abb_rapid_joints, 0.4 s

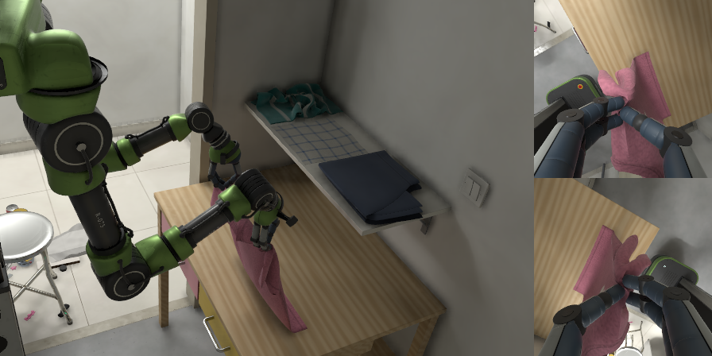R joints -6 6 108 17 -74 154, 559 -139 1102, 7 0 -100, -84 -54 -5, 0, tips 0 -6 142, 12 8 145, -12 8 144. L joints -7 6 108 16 -74 155, 560 131 1102, 7 -1 -100, 84 -53 6, 0, tips 0 5 142, 12 -7 145, -12 -6 144. Torso joints 843. Base. Camera -44 -1089 2104, 43 70 -58, 88 -46 10
T_ROB_R: MoveAbsJ [-6.3,5.9,108.4,16.7,-74.2,154.1], vmax, fine, tool0;
T_ROB_R: g_MoveTo 0.0;
T_ROB_R: Set_thumb [0.0,-6.1,141.9];
T_ROB_R: Set_index [11.5,7.9,144.6];
T_ROB_R: Set_middle [-11.5,7.8,144.3];
T_ROB_L: MoveAbsJ [-7.3,6.2,108.0,16.3,-73.7,155.5], vmax, fine, tool0;
T_ROB_L: g_MoveTo 0.0;
T_ROB_L: Set_thumb [0.0,5.1,141.6];
T_ROB_L: Set_index [11.5,-7.0,144.6];
T_ROB_L: Set_middle [-11.5,-5.8,144.0];
Set_torso [842.7];
Set_base [0.0,0.0,0.0];

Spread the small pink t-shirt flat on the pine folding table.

T_ROB_R: MoveAbsJ [-8.2,1.3,120.7,15.4,-80.5,157.0], vmax, fine, tool0;
T_ROB_R: Set_thumb [0.0,9.3,133.7];
T_ROB_R: Set_index [11.5,-4.9,139.1];
T_ROB_R: Set_middle [-11.5,-5.3,138.3];
T_ROB_L: MoveAbsJ [-6.8,1.4,120.6,16.6,-81.0,155.9], vmax, fine, tool0;
T_ROB_L: Set_thumb [0.0,-10.0,133.4];
T_ROB_L: Set_index [11.5,6.7,138.4];
T_ROB_L: Set_middle [-11.5,5.6,138.6];
